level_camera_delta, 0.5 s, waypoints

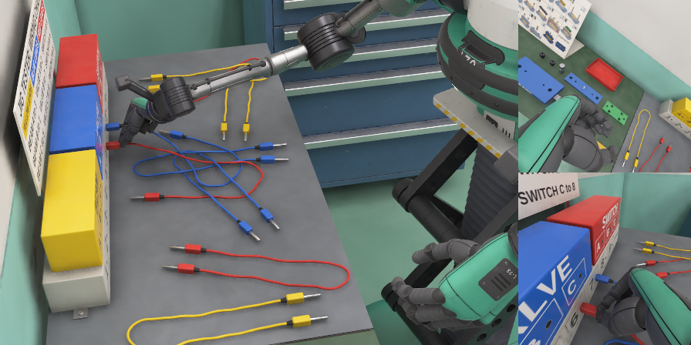R -318 888 1237, -55 83 -10, -18 0 98, 0, tips 14 40 124, 17 50 125, 6 44 68, -10 41 61, -21 40 55. L 159 620 582, -47 56 68, 57 -40 72, 25, tips 15 -26 124, 21 -67 126, 4 -67 125, -12 -68 122, -27 -69 109. Base. Camera 939, -2 62 78, 100 3 0

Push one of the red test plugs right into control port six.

R494501498500499501501t503510497i502490496m500501498r500501497l500500499 L498501500500500500501m500500500r500500500l500500500 B500500500
